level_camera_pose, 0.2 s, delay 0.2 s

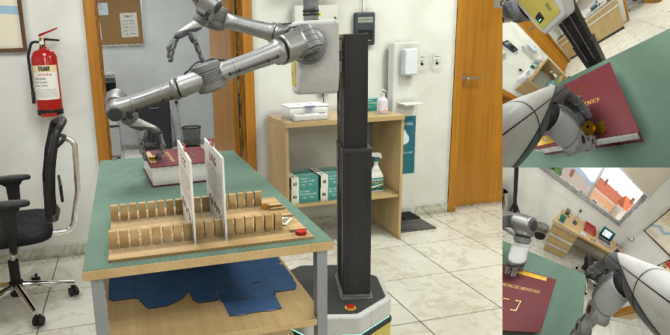R -261 50 2167, 0 100 0, -100 0 4, 104, tips 9 -10 133, 25 112 135, 7 113 135, -11 113 131. L -373 386 1905, 1 100 -1, -81 0 -59, 31, tips 15 -27 134, 26 -74 135, 7 -74 135, -11 -43 71. Base. Camera 1333, -1 23 97, 100 3 0
R435512792500600500400500504104t500500500i500500500m500500500r500500500 L407597726501600499419500441031t500500500i500500500m500500500r500500500 B500500500

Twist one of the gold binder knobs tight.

R435512791 L407596726500600500475500403025t501496500i500504500m500505500r500500499
